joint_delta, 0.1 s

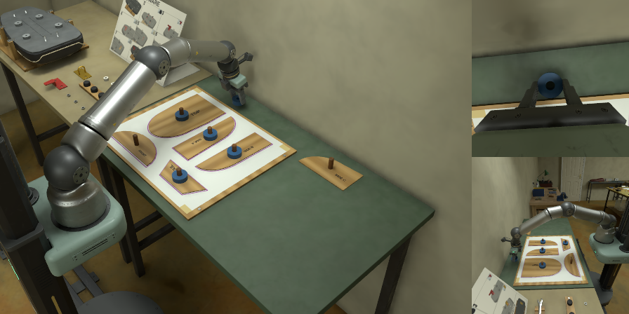R joints -15 64 -1 52 -3 51 16, 770 174 35, 24 0 -97, 0 -100 0, 46. Torso joints 509. Base. Camera -238 -1057 1119, 47 59 -65, 76 -64 -3

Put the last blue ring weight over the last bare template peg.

R493436499558500506505490 B500500500
